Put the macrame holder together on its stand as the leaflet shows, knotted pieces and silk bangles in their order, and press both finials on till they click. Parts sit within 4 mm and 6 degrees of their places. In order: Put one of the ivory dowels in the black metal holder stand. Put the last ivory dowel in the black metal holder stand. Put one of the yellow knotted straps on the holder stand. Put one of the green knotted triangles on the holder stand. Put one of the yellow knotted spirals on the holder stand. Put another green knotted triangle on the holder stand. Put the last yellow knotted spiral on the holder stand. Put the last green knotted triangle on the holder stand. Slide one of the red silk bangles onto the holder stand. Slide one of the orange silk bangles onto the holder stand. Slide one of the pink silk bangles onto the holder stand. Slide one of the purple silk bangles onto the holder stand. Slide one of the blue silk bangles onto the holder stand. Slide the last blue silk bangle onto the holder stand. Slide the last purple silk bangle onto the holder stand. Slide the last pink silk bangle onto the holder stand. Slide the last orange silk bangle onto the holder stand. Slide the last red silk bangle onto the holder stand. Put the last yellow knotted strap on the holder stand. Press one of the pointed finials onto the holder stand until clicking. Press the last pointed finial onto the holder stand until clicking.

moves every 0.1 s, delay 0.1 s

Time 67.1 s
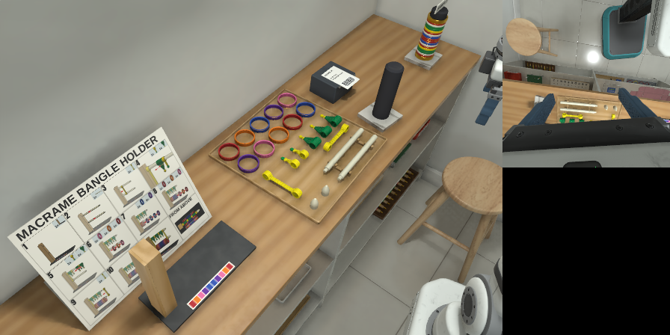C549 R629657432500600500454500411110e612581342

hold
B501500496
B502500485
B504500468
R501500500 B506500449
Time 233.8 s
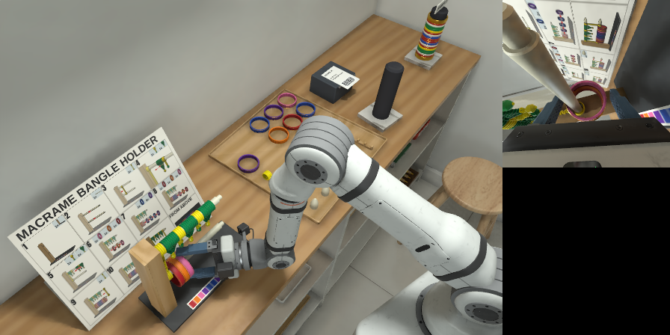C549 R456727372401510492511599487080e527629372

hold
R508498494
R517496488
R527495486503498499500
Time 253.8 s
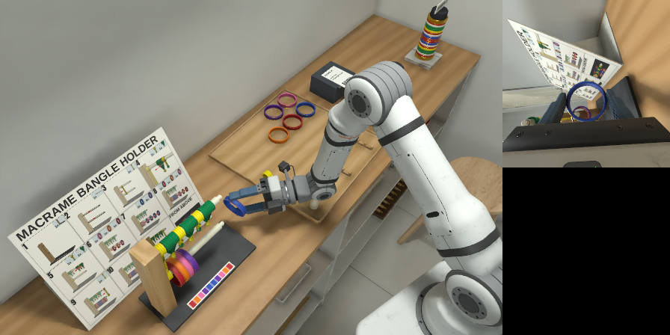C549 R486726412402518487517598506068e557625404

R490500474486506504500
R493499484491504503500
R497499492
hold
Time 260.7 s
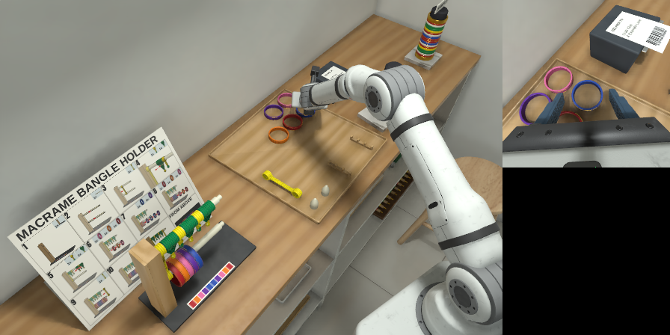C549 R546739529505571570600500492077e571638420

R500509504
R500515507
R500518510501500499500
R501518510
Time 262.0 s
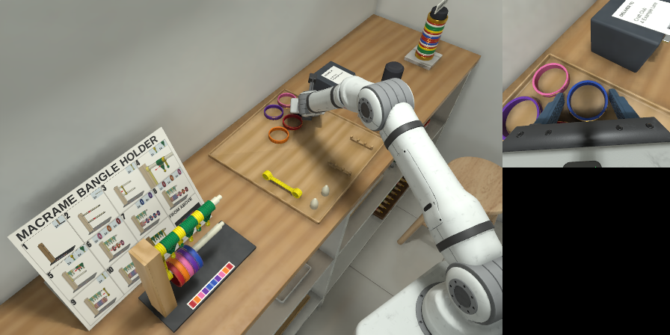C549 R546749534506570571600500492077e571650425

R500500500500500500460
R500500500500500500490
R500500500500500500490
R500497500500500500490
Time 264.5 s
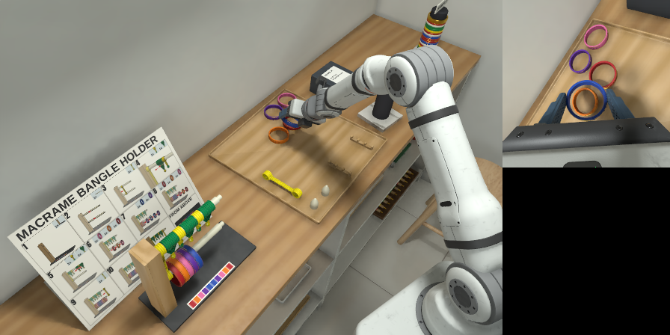C549 R529732500463575554591541506068e576619410

R475495444492493516500
R476496444492493516500
R476496444491493516500
R475496444491492516500
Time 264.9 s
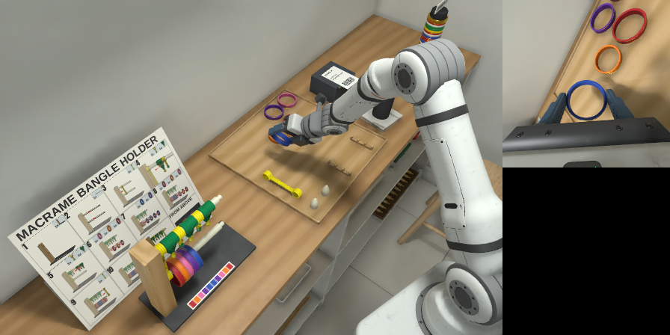C549 R519729477442570542579561508068e576612404

R475496444491492516500
R475497444491492516500
R475498444491493515500
R476498445491493515500
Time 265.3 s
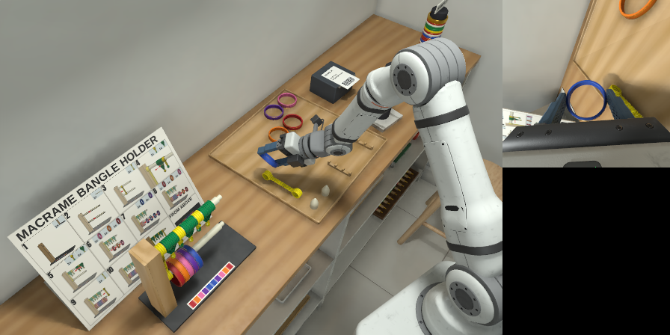C549 R509728454424559527562578507068e573610400

R476498446491493516500
R477499447491492516500
R476500448491492515500
R476499449491493515500
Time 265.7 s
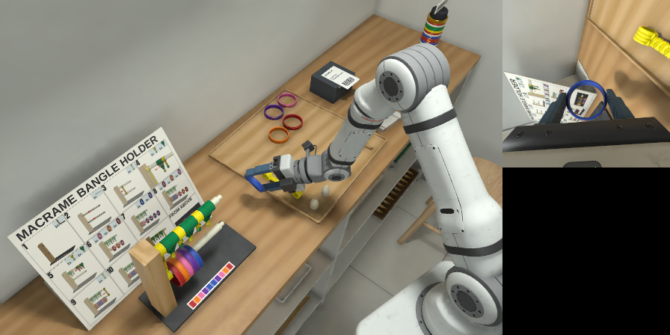C549 R499727432411543512543590502068e567613400

R476498452491493516500
R476499454492493516500
R476499459492494515500
R481498468493495512500
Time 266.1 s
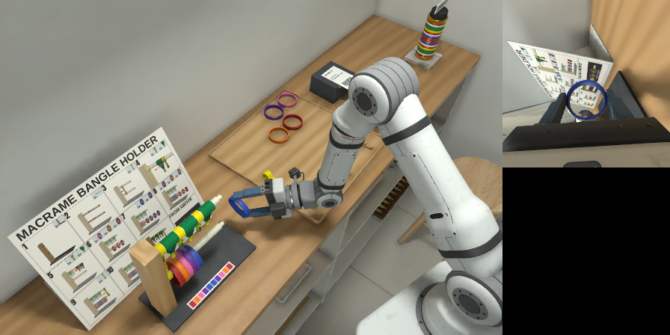C549 R488726412403523499523597494068e556621400

R487498480496496508500
R494499491498498504500
hold
R500500499
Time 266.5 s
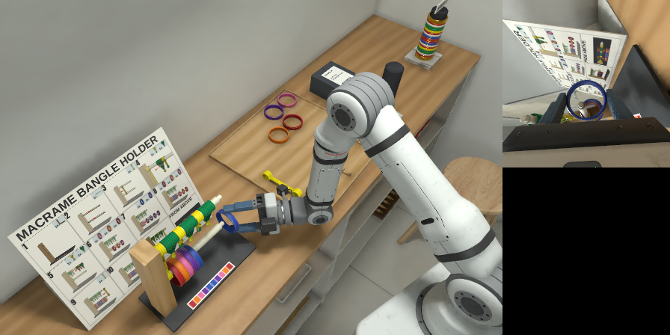C549 R482726402401510492511599488068e548627399

hold
R500500499
R498500496
R494500492
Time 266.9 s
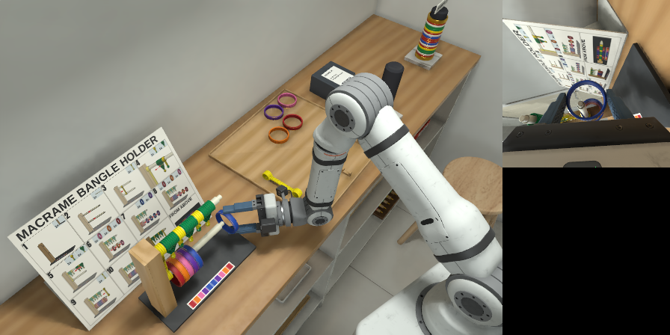C549 R482726402401510492511599488068e548627399

R488501485
R482501477
R475500470
R472500466
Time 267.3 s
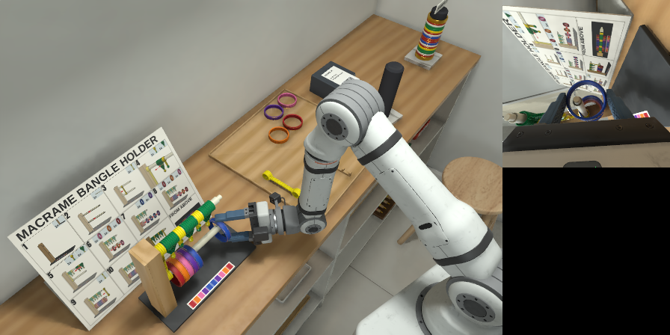C549 R476726394401510492511599488068e543628394

R473500468
R478501473
R485502482
R492503489
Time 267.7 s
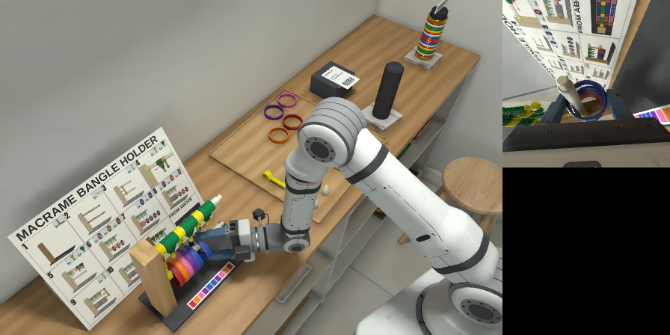C549 R465727382401510492511599488068e534628382

R497502496
hold
R500500500
hold
R500500500500500500514
R500500500500500500512
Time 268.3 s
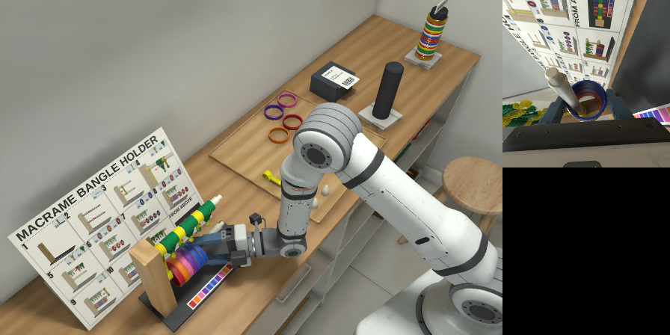C549 R464727380401510492511599488068e532629380

hold
hold
hold
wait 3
R508498494
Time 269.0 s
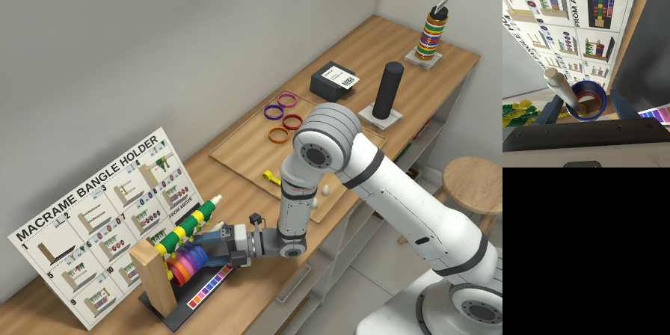C549 R464728380401510492511599488080e531629380

R517496489
R530495487502501497500
R539496491504502493500
R543497505507502489500
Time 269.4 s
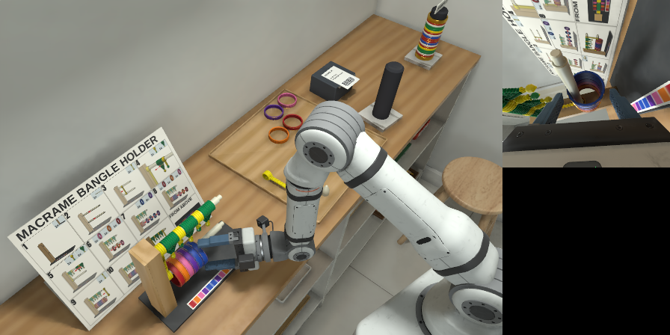C549 R470726377401512493513599489080e533626379

R542500521509503486500
R539502534509504485500
R536503541509504485500
R532503548509504485500
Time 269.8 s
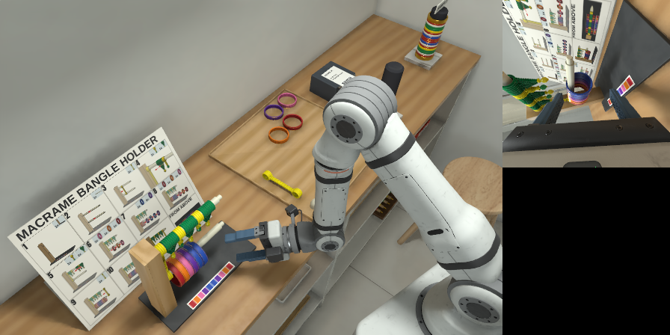C549 R488726384405530500530595498080e545615383

R527502553509505485500
R521502556509506485500
R517502557509505486500
R513502558509505487500
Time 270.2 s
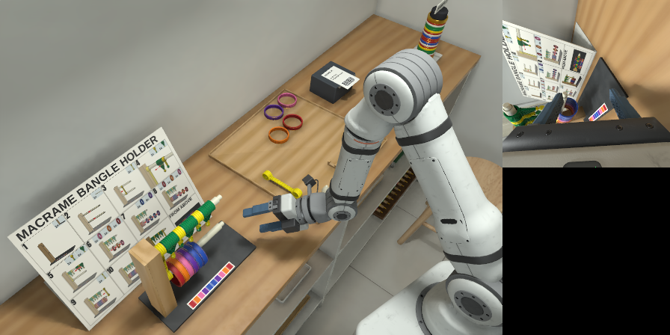C549 R500727405414549511550586507080e561607387

R512502559508505487500
R510501558508506487500
R509501559508506487500
R508501559508505487500
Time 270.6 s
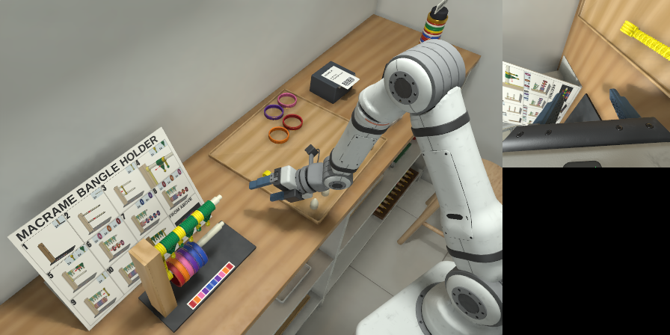C549 R505728426423561521564576512080e568604390

R508502559507505487500
R507502559507505488500
R507503559508506488500
R506504559508506488500
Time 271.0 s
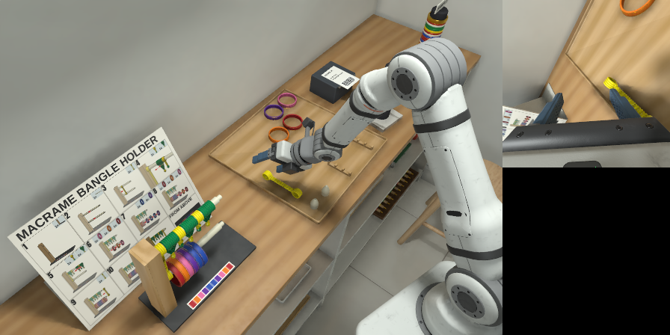C549 R509729454439572535579560515080e570606394

R506503558508506487500
R506504558508505487500
R505504556507505488500
R503504543506504491500
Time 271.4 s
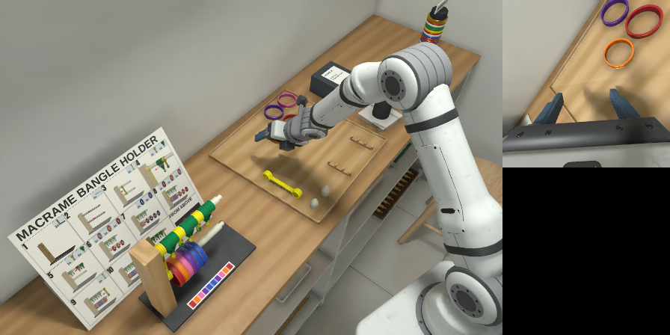C549 R513731478456577547590542514080e568613401

R502502528504503494500
R501500520503502496500
R500501519503502496500
R501502520503502496500
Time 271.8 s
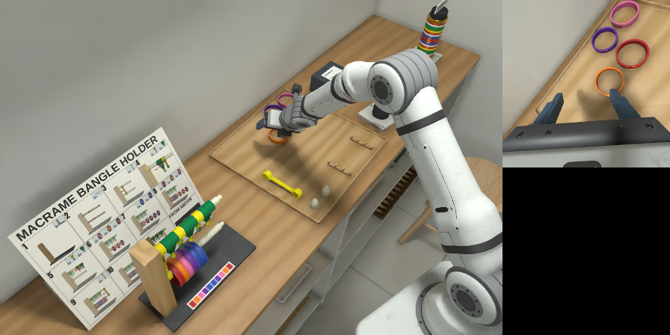C549 R514732492467578553594532512080e566619405

R501502521503502495500
R504503533506504492500
R505507547508505489500
R506510555510506487500
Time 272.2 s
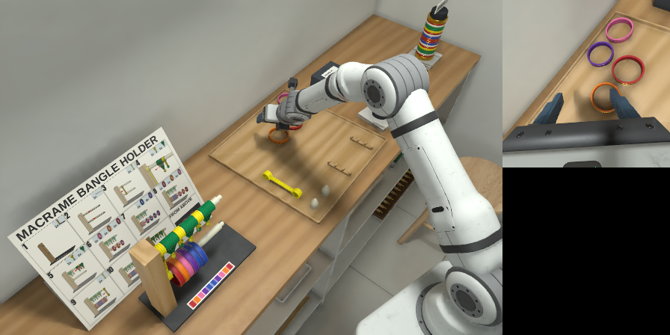C549 R515733502475577558597523510080e564625409

R506511553510507486500
R505509540508506488500
R503507527506504492500
R502503514504502496500
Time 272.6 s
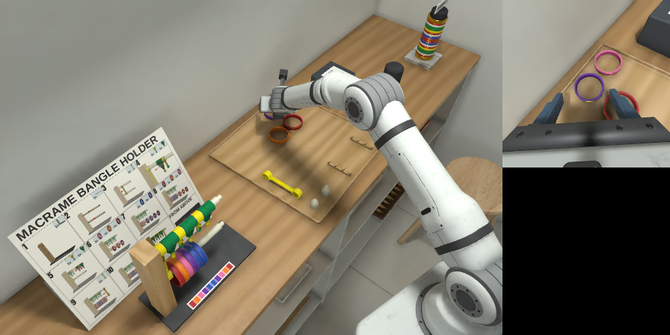C549 R518738523495573568600504503080e560642416

R500501505
hold
hold
R500503502
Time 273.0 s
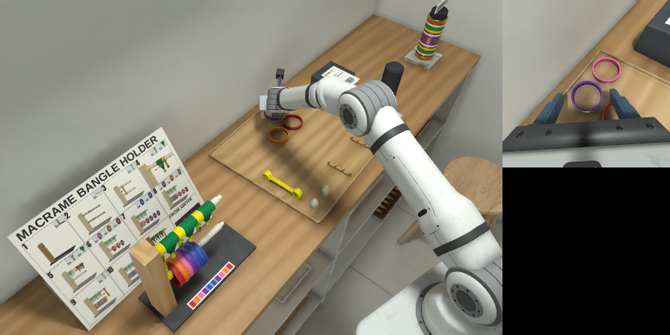C549 R518739526499571571600500501080e559646418

R500508504
R500514506500500499500
R500518508
R500517508
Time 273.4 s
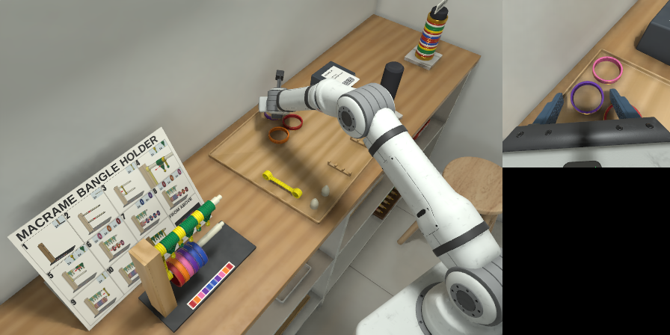C549 R518742528499571571600500501080e558649419

R500514507
R500509505
R500505503
R500502501
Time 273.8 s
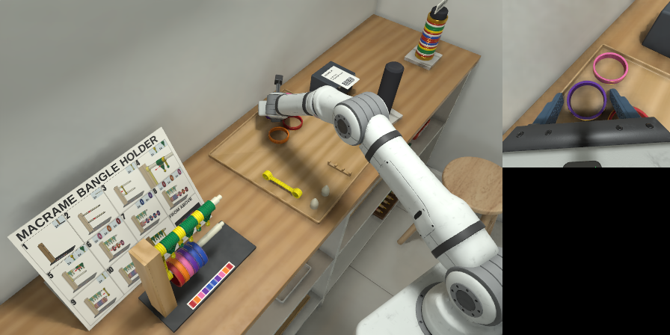C549 R518748530500571571600499501080e558657421

R500501500
R500501500500500500460
R500501500500500500460
R500501500500500500460
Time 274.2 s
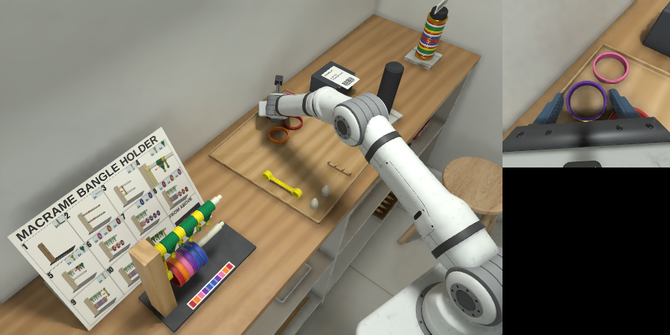C549 R518749531499570571600500501079e558657421

R500500500500500500460
R500499500500500500460
R500499500500500500490
R500499500500500500490
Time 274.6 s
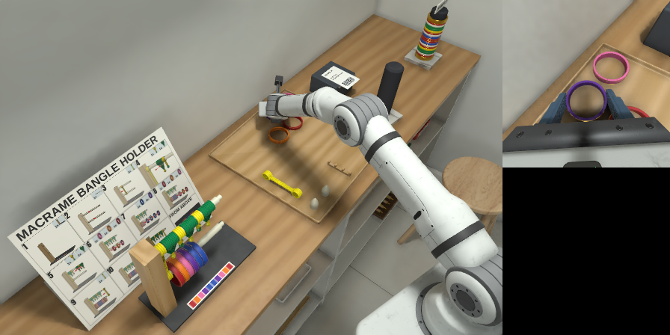C549 R518749531499570571600500501067e558657421

R500495500500500500490
R500490500
R500485500
R500482499
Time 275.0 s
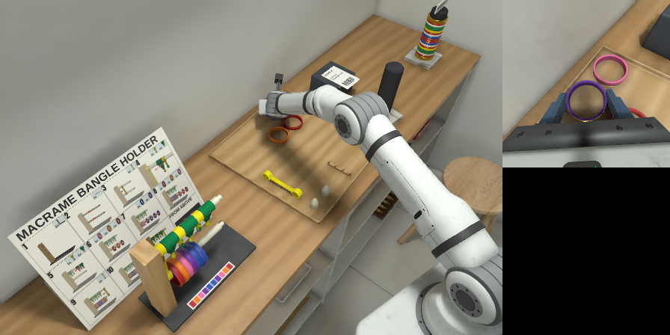C549 R518746531499570571600500502067e558656421

R500483500
R500487499
hold
R500497500
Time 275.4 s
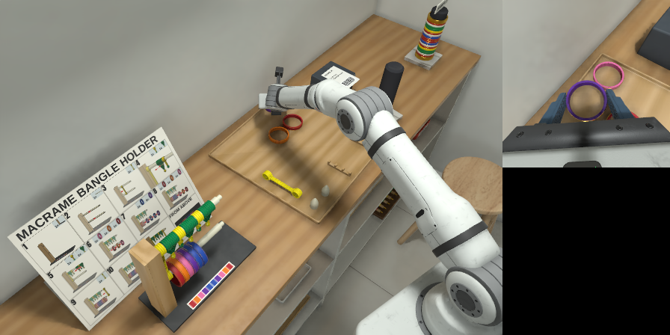C549 R518740531499571571600500501067e559652420

hold
hold
R498497494499499503500
R495494486498498506500
R492489474496496510500
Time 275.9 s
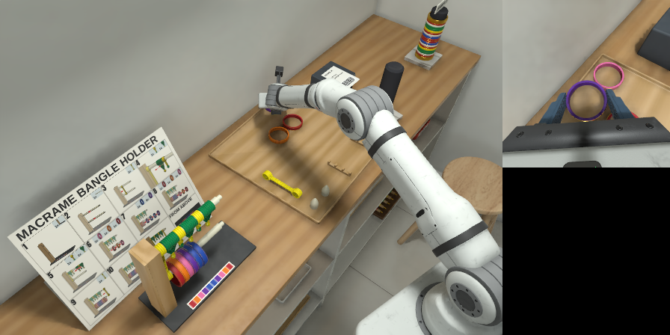C549 R518740530498571571600501502067e559650420

R489488463494495513500
R487488456493494515500
R486490452492494516500
R485492449491494516500
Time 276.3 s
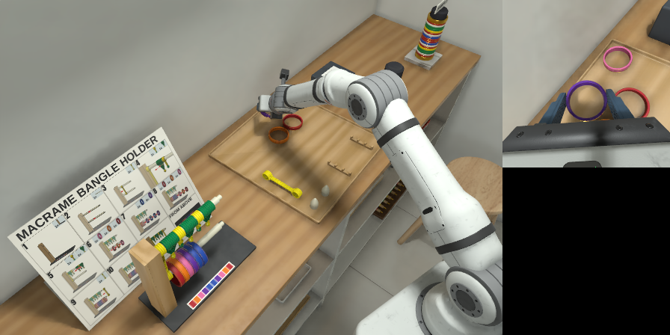C549 R513735517481573565598519508067e562636414

R486493447491494516500
R486494445492494516500
R486495444492493516500
R486495444491493515500
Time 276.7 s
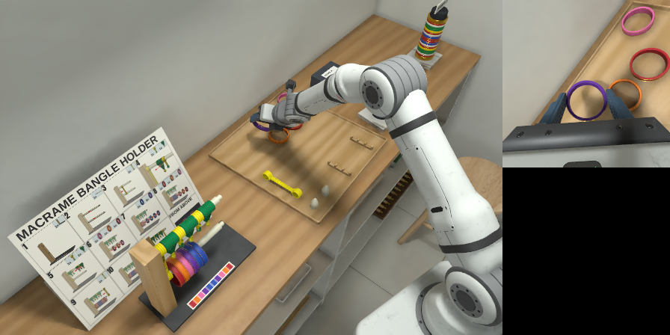C549 R507732496459573554590542512067e565623407

R486495444491493515500
R486495444491493515500
R486496444491493515500
R487496445490493515500
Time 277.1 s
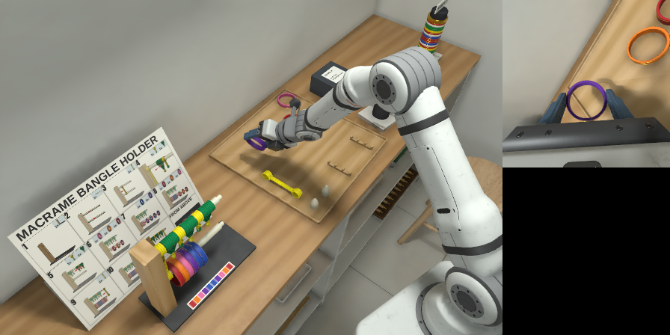C549 R501729473439568541578562514067e566615401

R487497446490493515500
R488497446490493515500
R488498447490493515500
R489499448490493515500
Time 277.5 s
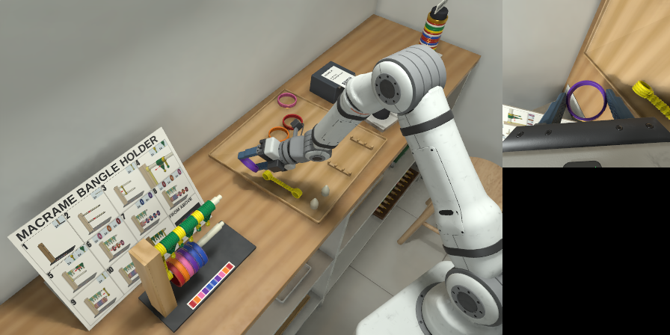C549 R495728450422557526561578511067e566612398

R489500449490493515500
R489499450490494515500
R488499451491494515500
R489499453491493515500
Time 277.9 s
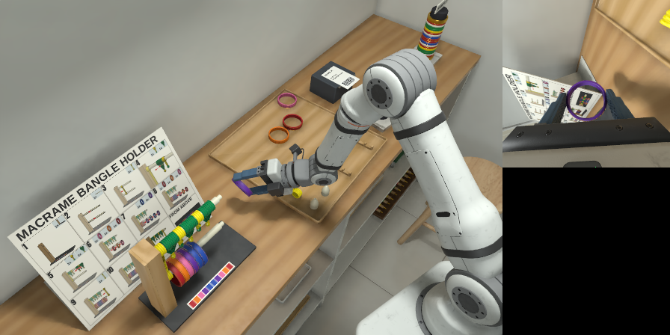C549 R491727429410542512543590504067e562615398

R489499456490493515500
R488498459490493515500
R487498463491494514500
R490498472493495511500
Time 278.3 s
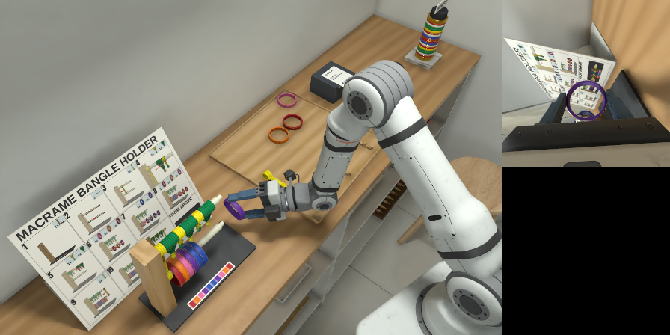C549 R485727411403522499522597494067e554622399

R493498482495497507500
R497499491498498504500
hold
hold
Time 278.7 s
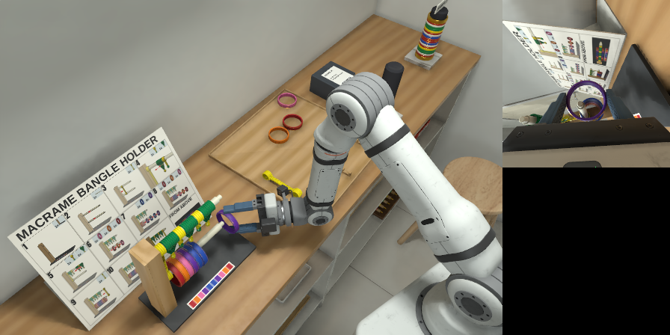C549 R482726402401511493512599488067e548627399

hold
R497500497
R494500493
R488500487
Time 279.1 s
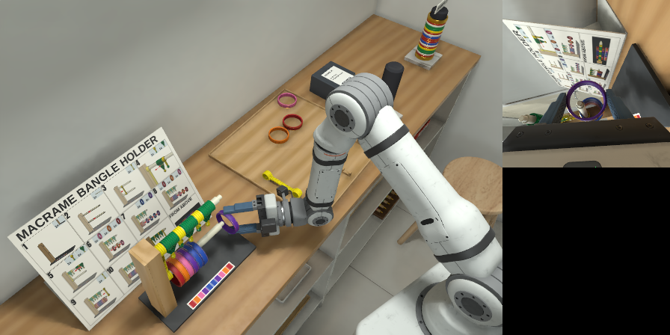C549 R482726402401510492511599488067e548628399

R484500481
R478500474
R475500470
R477500472
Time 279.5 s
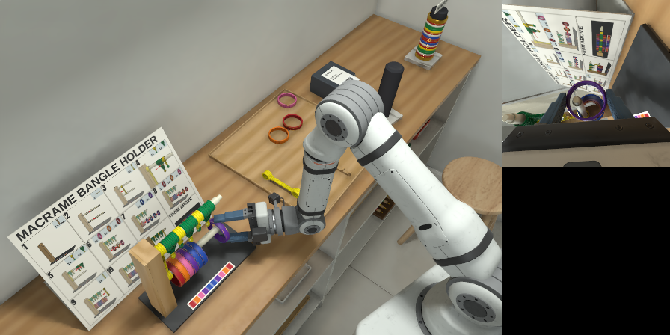C549 R475726394401510492511599488067e541628392

R481501477
R488502484
R493503490
R497502496
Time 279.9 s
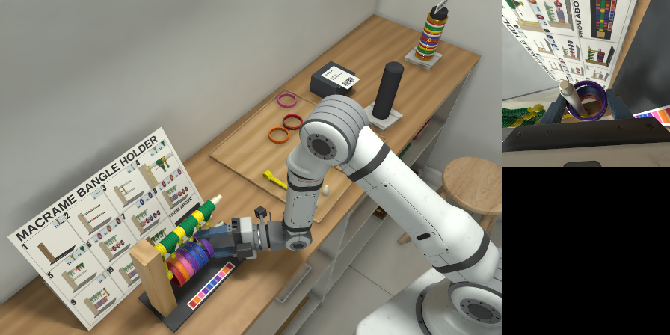C549 R467727384401510492511599488067e534628383

hold
hold
R500500500500500500514
R500500500500500500513
hold
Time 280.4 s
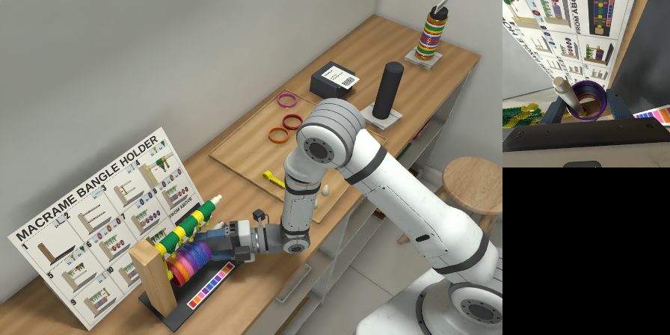C549 R466728383401510493511599488067e533629382

hold
hold
hold
hold
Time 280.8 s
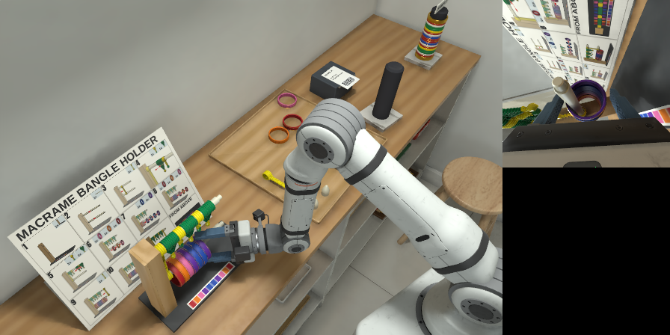C549 R466728383401510492511599488080e533629382

hold
R507498495
R516497490
R530495488502499498500
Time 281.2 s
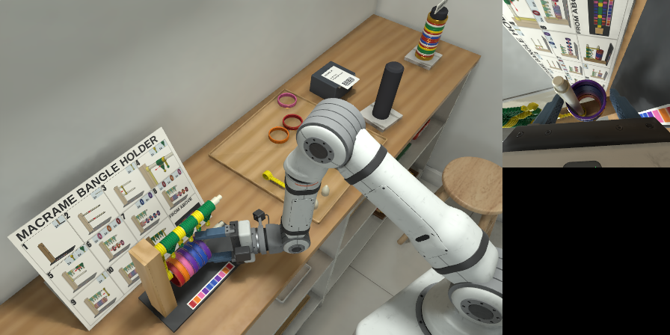C549 R467728383401511492511599488080e533629382

R540495492505498495500
R544496509508498492500
R543498527510498489500
R539500540511498488500
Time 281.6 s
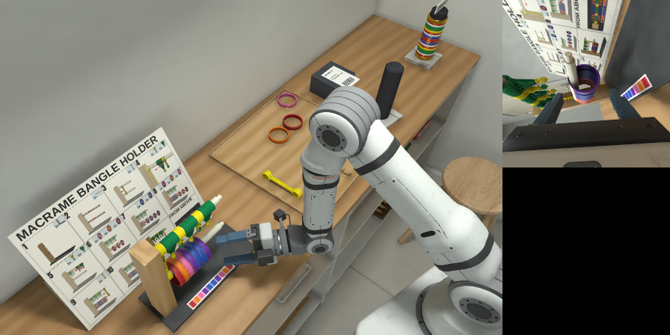C549 R482726381402518492518598495080e540622385

R535501545511498489495
R529501549510498489500
R524501552510499489500
R521501554510500490500
